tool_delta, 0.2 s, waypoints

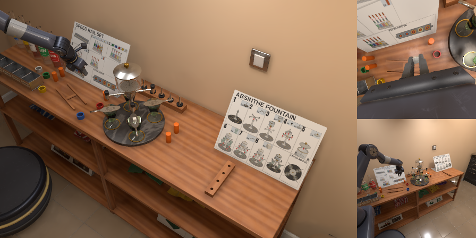R -485 1096 1435, 22 92 33, 83 0 -56, 15. Base. Camera 1290, 0 71 71, 100 0 0

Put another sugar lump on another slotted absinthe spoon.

R470557494490502522496 B500500500
